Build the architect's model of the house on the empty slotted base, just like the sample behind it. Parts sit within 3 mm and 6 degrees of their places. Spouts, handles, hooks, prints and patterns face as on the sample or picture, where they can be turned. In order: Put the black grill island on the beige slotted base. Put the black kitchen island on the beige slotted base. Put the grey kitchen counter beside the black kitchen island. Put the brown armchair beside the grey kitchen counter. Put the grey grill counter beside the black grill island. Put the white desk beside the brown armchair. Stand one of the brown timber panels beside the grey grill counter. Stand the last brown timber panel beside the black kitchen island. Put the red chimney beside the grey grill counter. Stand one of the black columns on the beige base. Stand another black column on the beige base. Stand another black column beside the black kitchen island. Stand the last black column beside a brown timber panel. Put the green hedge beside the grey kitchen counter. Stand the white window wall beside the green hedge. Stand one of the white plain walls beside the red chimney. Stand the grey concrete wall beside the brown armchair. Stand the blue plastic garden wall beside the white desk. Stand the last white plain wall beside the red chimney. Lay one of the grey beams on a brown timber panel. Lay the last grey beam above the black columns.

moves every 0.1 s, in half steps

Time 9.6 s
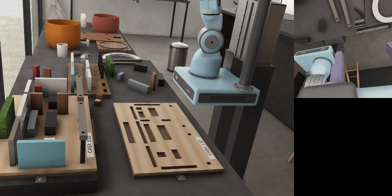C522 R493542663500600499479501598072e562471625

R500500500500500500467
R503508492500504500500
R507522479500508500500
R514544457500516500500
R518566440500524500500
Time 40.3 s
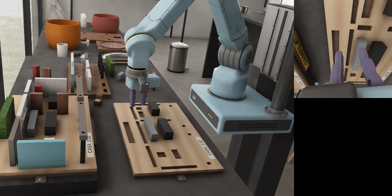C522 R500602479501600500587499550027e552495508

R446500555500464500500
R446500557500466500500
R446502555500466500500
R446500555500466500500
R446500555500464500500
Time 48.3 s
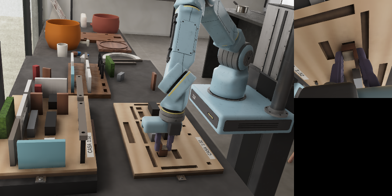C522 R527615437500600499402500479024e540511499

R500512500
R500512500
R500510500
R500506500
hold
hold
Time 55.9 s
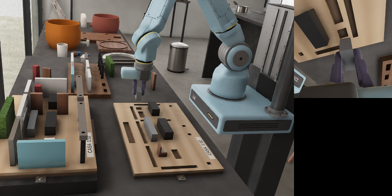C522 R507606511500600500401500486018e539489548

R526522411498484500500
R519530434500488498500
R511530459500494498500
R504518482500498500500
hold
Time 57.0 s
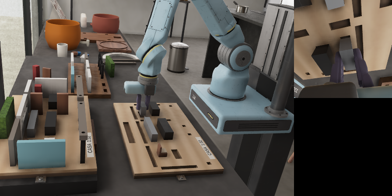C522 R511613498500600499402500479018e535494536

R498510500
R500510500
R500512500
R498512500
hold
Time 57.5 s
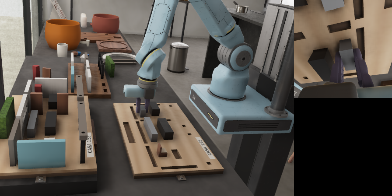C522 R511616498500600500402500479018e533496535

hold
R500502500500500500519
R502502500
hold
R502498500
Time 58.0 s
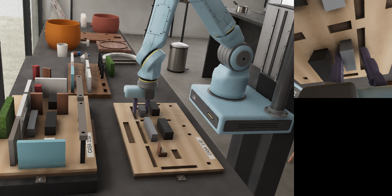C522 R511617498500600500402500479036e533496534

R502490500
R500480500
R500464500
R500452502
R502458500
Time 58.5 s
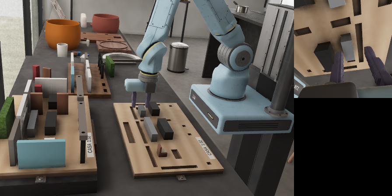C522 R511609498500600500402500479037e537492538

R500474500
R500488500
R500496502
R500500500
hold
hold
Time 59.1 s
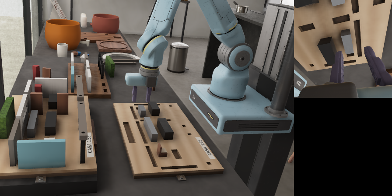C522 R511606498500600500402500479037e539490540

hold
B500495500
B500483500
B500468500
B500456500
B500451500
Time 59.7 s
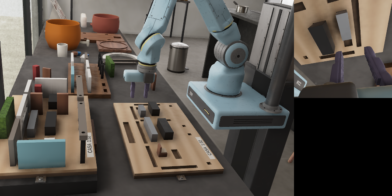C522 R509606510500600500402500479037e536490551

B500454501
B500464501
B500479500
hold
hold
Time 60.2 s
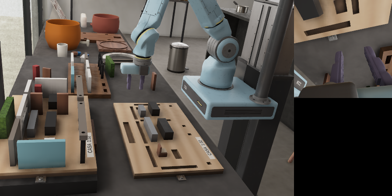C522 R505606526500600499402500479037e533490567

hold
hold
hold
hold
R492486513
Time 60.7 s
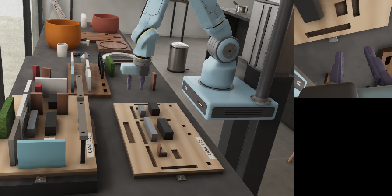C522 R506606526500600500402500479037e533490567

R484470528500502500500
R473450549500504500500
R463442564500506500500
R455452579500506500500
R450468588500506500500
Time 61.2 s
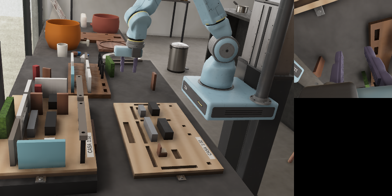C522 R496593542500600499401500483037e538484579

R447484592500508500500
R447496594500508500500
R445500596500508500500
R447502596500506500500
R447500594500506500500
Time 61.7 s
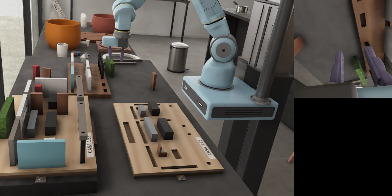C522 R481592567500600499401500490037e536486593

R447500594502508500500
R447500596502508500500
R445500596500508500500
R447502592500508500500
R447502594500508500500
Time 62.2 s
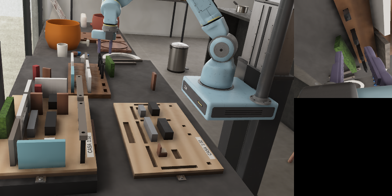C522 R466592593501600499400500498037e531492605

R447500596500508500500
R447500592500506500500
R447500592502506500500
R447502596502508500500
R447504592500508500500
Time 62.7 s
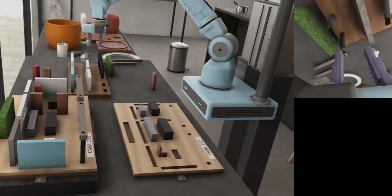C522 R452592618501600499400501505037e524502616

R447510592500508500500
R450528590500506502500
R452546584500506502500
R455562577500506500500
R461568565502506500500
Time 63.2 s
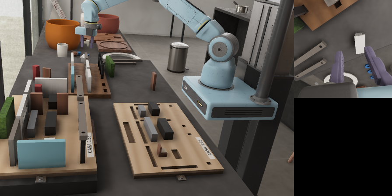C522 R439603641501600499401501511037e514521626

R471558551
R480538532500502500500
R490518515
hold
hold
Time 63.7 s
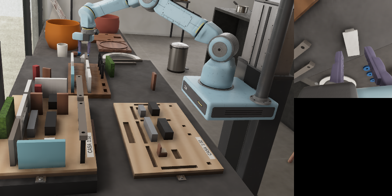C522 R435610647501600499401501512037e509533629

hold
R500502500
hold
R500502498
hold
R500500498
hold
